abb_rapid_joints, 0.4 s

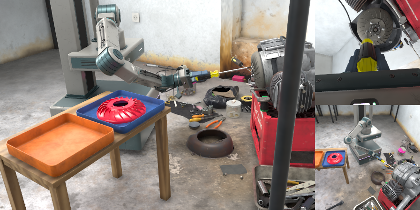R joints 73 105 42 120 -68 -69 75, 556 -52 396, 98 12 18, 7 63 -77, 31. Torso joints 123. Base. Camera 746 -1588 952, -25 87 -42, 97 25 -6
MoveAbsJ [72.7,105.2,42.5,120.3,-68.0,-68.7,75.0], vmax, fine, tool0;
g_MoveTo 30.8;
Set_torso [122.8];
Set_base [0.0,0.0,0.0];

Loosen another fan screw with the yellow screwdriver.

MoveAbsJ [72.3,105.3,42.7,120.3,-68.1,-68.7,74.6], vmax, fine, tool0;
g_MoveTo 21.0;
Set_base [0.1,0.0,0.0];
